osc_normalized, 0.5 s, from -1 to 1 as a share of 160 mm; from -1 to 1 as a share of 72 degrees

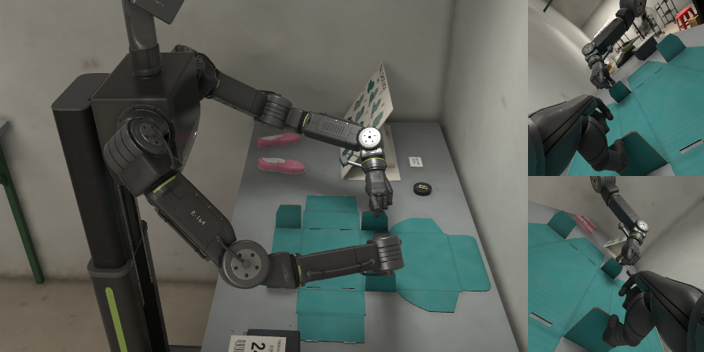R 566 -92 75, 4 28 -96, 11 95 28, 20, tips 12 20 88, 13 68 91, 5 37 62, -8 34 55, -18 33 50. L 565 97 73, 4 -27 -96, -12 95 -27, 21, tips 12 -19 88, 13 -68 91, 5 -37 62, -8 -34 55, -17 -33 50. Base. Camera 436 -1170 990, -10 84 -53, 99 10 -5

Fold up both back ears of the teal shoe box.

[0.004, 0.205, -0.224, 0.070, -0.012, 0.002, 0.23, 0.007, -0.030, 0.006, 0.000, 0.000, 0.000, 0.000, 0.000, 0.000, 0.000, 0.000, 0.000, 0.000, 0.000, 0.000, 0.008, -0.200, -0.225, -0.070, -0.004, -0.001, 0.25, 0.006, 0.030, 0.011, 0.000, 0.000, 0.000, 0.000, 0.000, 0.000, 0.000, 0.000, 0.000, 0.000, 0.000, 0.000, 0.001, 0.000, 0.000]
